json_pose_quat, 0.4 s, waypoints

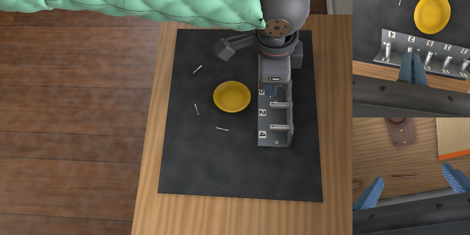R 694 86 285, 0 0 -100, 0 100 0, 110. L 642 761 92, 3 0 -100, 0 100 0, 3. Camera 581 277 804, -13 50 -86, 99 9 -9
{"right": {"position": [0.694, 0.086, 0.285], "rotation": [0.001, 0.000, -1.000, 0.001], "gripper": 0.110}, "left": {"position": [0.642, 0.761, 0.092], "rotation": [0.013, 0.001, 1.000, 0.000], "gripper": 0.003}}

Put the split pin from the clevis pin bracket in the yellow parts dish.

{"right": {"position": [0.694, 0.086, 0.286], "rotation": [0.000, 0.000, -1.000, 0.001]}, "left": {"position": [0.620, 0.770, 0.093], "rotation": [0.064, -0.001, 0.998, -0.001], "gripper": 0.000}}
